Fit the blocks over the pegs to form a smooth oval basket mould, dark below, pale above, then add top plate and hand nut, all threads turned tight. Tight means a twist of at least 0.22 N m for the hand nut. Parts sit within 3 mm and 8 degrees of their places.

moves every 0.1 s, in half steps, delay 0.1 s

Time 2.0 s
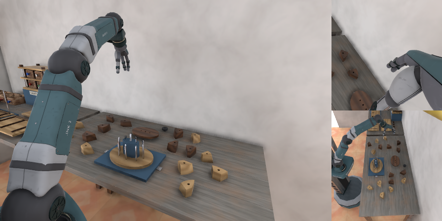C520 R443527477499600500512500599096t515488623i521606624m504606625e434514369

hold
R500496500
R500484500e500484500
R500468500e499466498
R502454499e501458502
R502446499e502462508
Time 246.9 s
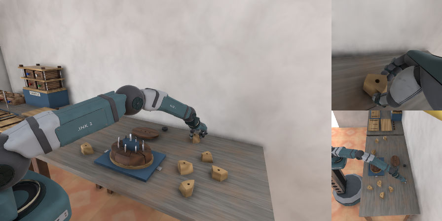C520 R548619474488593536594499534039t516518625i524572626m506573626e471540383

Rt500503500i499499500m500498499
Rt500507499i499499499m500497498
Rt500507499m500498499
Rt500507499i500498499m500496499
hold
Ri500497500
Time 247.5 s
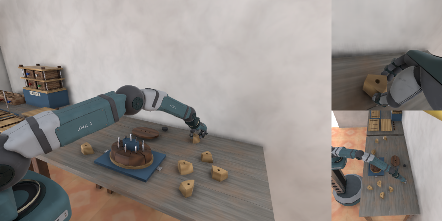C520 R548619474488593536594499534038t515519624i524571625m506572625e471540383

hold
hold
R499502498503504501500
R501502497505506502500
R501502497508510503500
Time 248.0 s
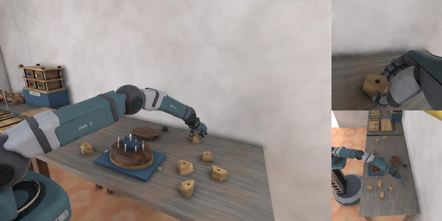C520 R548619474488592537595499532038t515519624i524571626m506572626e471540383

R499502498511512504500
R499502498511510504500
R499504498508508503500
R500502500504504503500
R500502500
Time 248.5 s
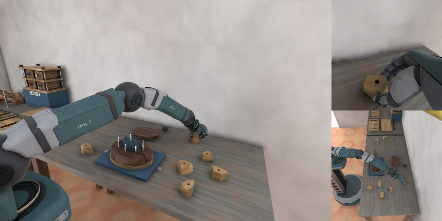C520 R548620474489588546597500524038t515519624i524571626m506572626e471537383

hold
hold
Rt502511498i499495499m500493498
Rt502516497i499493498m500491497
Rt502517496i499492498m499490497
hold
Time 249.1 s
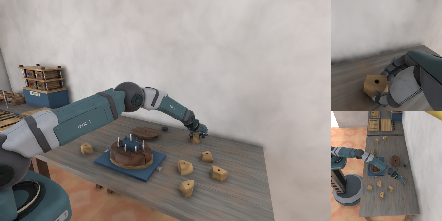C520 R548620474489588545597500524037t515519624i524570625m507572625e471537383

R496496500498498501500t502517497
R489490501496494500500m500490497
R479482503487486497500
R469476504480478496500
R456476502472468494500
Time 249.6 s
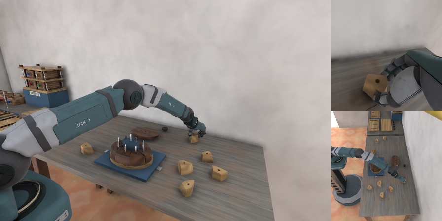C520 R545617474487591539595500531036t516520624i524570625m506572626e470535383

R445478501467460492500
R437478504465454493500
R436478502465452493500
R436480501466450494500
R435482499466450494500
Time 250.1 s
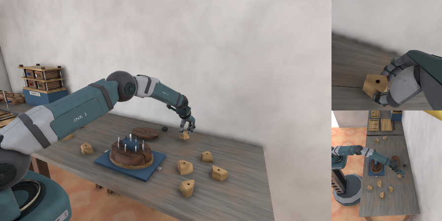C520 R530612473486599504576509564036t516520624i524570625m506572626e465529385

R435482499469448495500
R437482495469448495500
R437484493470446497500
R437484493470446499500
R437484493473446500500
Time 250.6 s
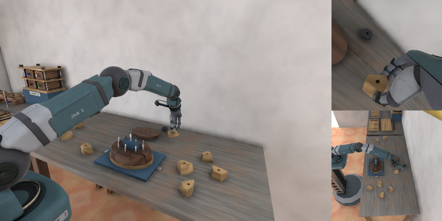C520 R513607470497596471539528588036t516520624i524570625m506572626e459526388

R439482490475446499500
R440484487476444501500
R439484485475444503500
R439484485475444503500
R443484484478444504500t500516497
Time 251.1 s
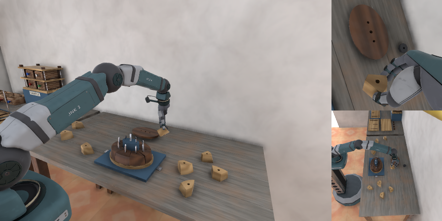C520 R498603466517587453492549587036t516520624i524570625m506572626e452524390

R444484481479444506500
R444486481479444508500
R445486478479444508500
R445484478480444510500
R447484475481444512500
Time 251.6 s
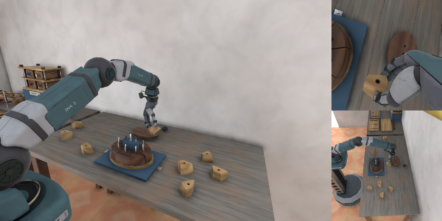C520 R483598461538579452448561560036t515520624i524570625m506572626e446520392

R447482475482444513500
R449482474482444513500
R450482471483444515500
R452484470484446517500
R454482469484446517500
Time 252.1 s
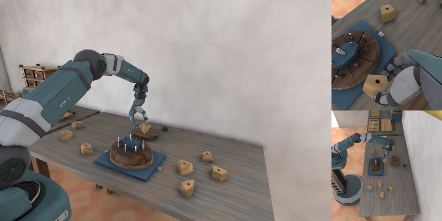C520 R470594454551578464420559514036t515520624i524570625m506572626e439514391

R454482469483446520500
R455482468484446521500
R457482468483446524500
R459480467484448526500
R460480464484450526500
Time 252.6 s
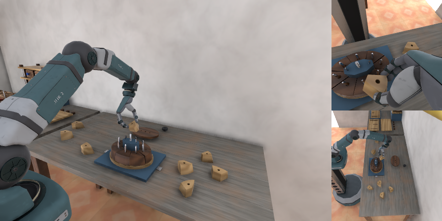C520 R457589446550584478416540464036t515520624i524570625m506572626e432509389

R460480464485450528500
R463484465484450530500
R463486467485452532500
R469496469487460529500
R475506472487468524500
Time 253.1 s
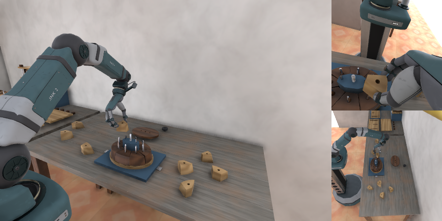C520 R446585437534593485435512425036t515520624i524570625m506572626e427504387

R484516481491478518500
R490522489495486512500t502516497
R496518496
R499514498499498503500
hold
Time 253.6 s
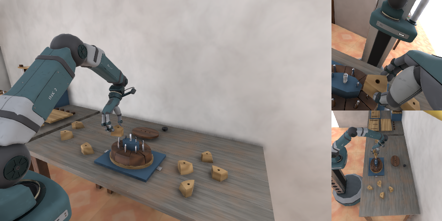C520 R442589433525596485446500416036t515520624i524570625m506572626e426504387

hold
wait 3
R502500499
hold
hold
hold
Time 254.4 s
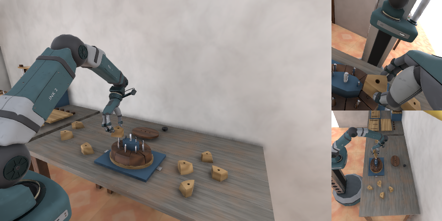C520 R443590433524596485446500416036t516520624i524570625m506572626e426504387

R501500502
R502504504496502500500
R502508504493502499500
R501510502494502501500
R500510500496500500500
R500512500
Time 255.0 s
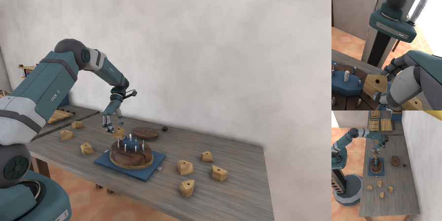C520 R443591434524595480445497416036t516520624i524570625m506572626e427507390

R500512500
R502510499500500500500
R502510499
R500512500
R500512500
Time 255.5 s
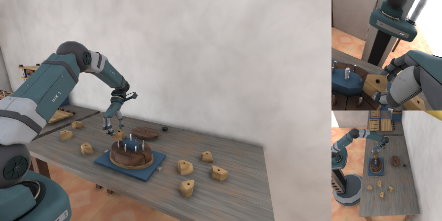C520 R443595433524595480445496416036t516520624i524570625m506572626e427509391

R500512500
R500512500
R500510500
R500510500
R500512500
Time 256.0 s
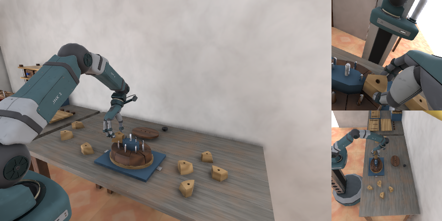C520 R443598433524595480445496416036t516520624i524570625m506572626e427510392

R500512500
R500512500
R500512500
R500510500
R500508500
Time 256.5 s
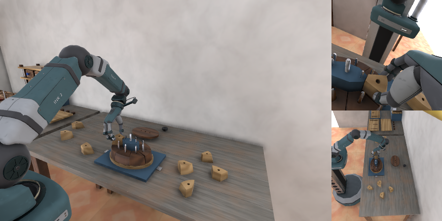C520 R443601433524595480445496416036t516520624i524570625m506572626e427512393

hold
hold
hold
Rt501512498i499495499m500493498
Rt500503500i500499500m500498500
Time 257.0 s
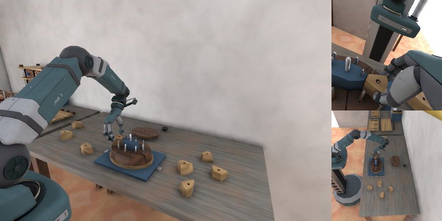C520 R443602433524595480445496416036t516520624i524570625m506572626e427512393

Rt500499500i500501500m500501500
Rt500497500i500503500m500504500
Rt500496500i500504500m500505500
hold
Rt500499500i500503500
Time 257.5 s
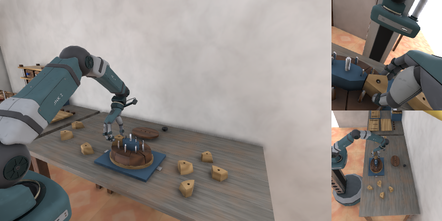C520 R443602434524595480445496416044t515516625i524574625m506576626e427512393

Ri500502500
Rt500501500
hold
R500498500
R500490500
R500480500
R500462500
R500450500
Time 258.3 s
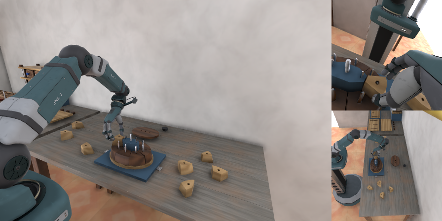C520 R443600434524595480445496416045t515516625i524576625m506577626e427511392

R500454500
R500466500
R500482500
hold
hold
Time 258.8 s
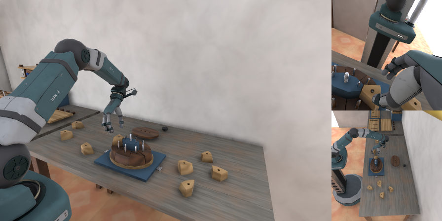C520 R443590434524595480445496416045t515516625i524576625m506577626e427507390

R502500499i499501500
R508500503503504496500t500490500i499511500m500510500
R516498505507510492500
R528498511513520485500i500508500
R539496516517528480500
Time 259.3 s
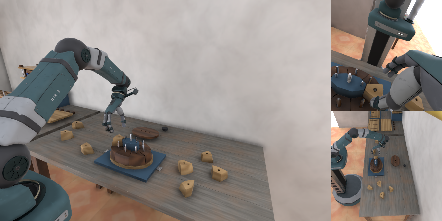C520 R445589434527595482441501419062t515508625i523586625m507586626e427507389

R554496518520536477500t500499500
R562496521522542473500
R566498521524546472500
R567502518527546473500
R568508516526546476500
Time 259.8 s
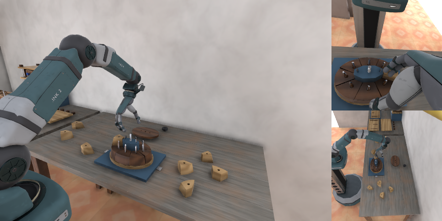C520 R462589440543589487420531449065t515507625i524587626m507587626e433504386

R570510515526548476500
R571514514525550479500
R572516509525550479500
R572520507526548480500
R574520506527548482500
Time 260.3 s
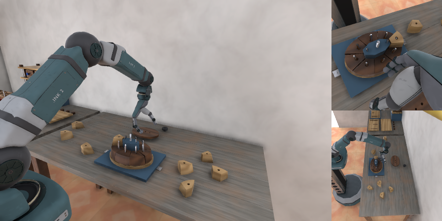C520 R481592443555582484417555498065t515507625i524587626m507587626e440503381

R576520505527550482500
R576520500528550484500
R577520498529550486500
R578520495529550486500
R579520492530548488500
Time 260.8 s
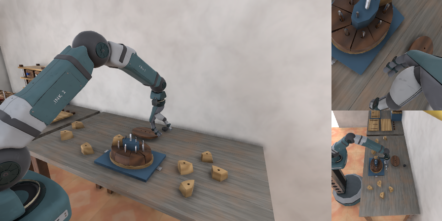C520 R502597444557579478436560549065t515507625i524587626m507587626e447502377

R581520491530548488500
R581520487530548489500
R583520483533548490500
R584520481533548490500
R582520477535548489500
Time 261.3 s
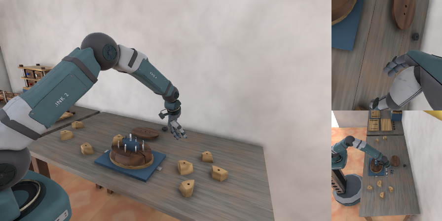C520 R524603440554580474474545585065t515507625i524587626m507587626e455503373

R583520474536546491500
R584522472536544491500
R582524471536542491500
R573522471534538492500
R558522473528530493500
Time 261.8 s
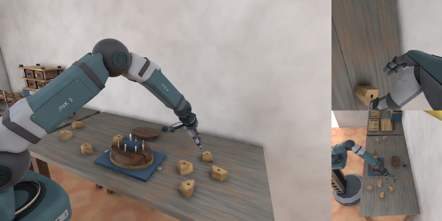C520 R546609434549585480515514598065t515507625i524587626m507587626e463507368

R543522479521520494500
R524520486512512496500
R512514492505506497500
hold
hold
